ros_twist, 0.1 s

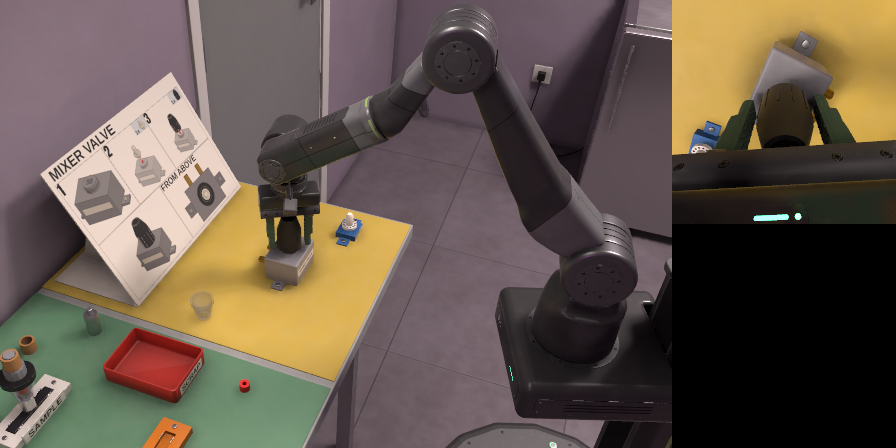R 584 -172 78, 0 0 -100, 98 20 0, 58. Camera 495 892 965, 0 -78 -62, -100 -2 2

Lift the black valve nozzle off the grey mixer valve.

twist: {linear: {x: -0.002, y: -0.001, z: -0.004}, angular: {x: 0.01, y: 0.01, z: -1.83}}
gripper: {position: 0.018}
